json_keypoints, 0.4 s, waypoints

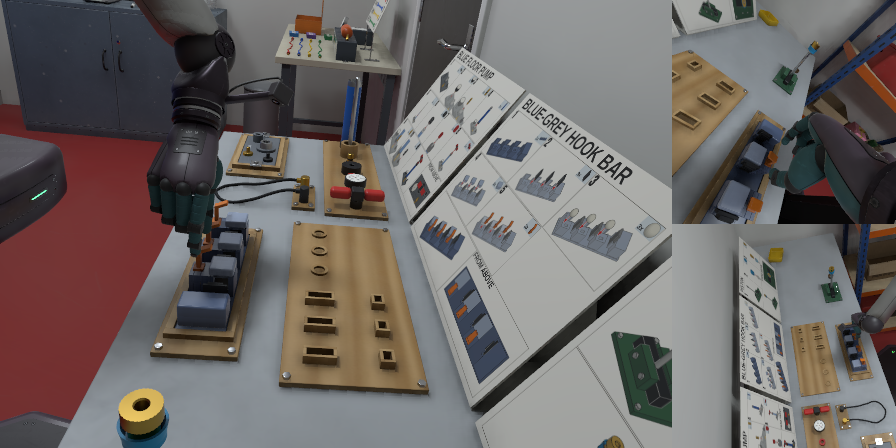R 371 104 89, 0 -1 -100, 22 -98 1, 26, tips 15 18 124, 15 75 126, 6 44 74, -10 40 66, -22 39 60. Camera 626 -427 424, -14 87 -47, 97 21 10
{"arm": {"points": [370.3, 105.7, 209.2, 365.8, 126.7, 88.9, 375.8, 81.4, 89.6], "thumb": [15.4, 18.0, 124.3], "index": [15.1, 75.1, 125.6], "middle": [6.5, 43.7, 74.0], "ring": [-9.8, 40.2, 65.9], "little": [-21.6, 39.1, 59.7]}}

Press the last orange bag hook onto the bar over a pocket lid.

{"arm": {"points": [412.8, 115.8, 289.8, 407.3, 137.3, 169.7, 417.9, 92.3, 170.0], "thumb": [15.5, 18.1, 124.3], "index": [15.1, 74.9, 125.6], "middle": [6.5, 43.7, 74.1], "ring": [-10.0, 40.0, 65.3], "little": [-20.9, 39.0, 59.2]}}
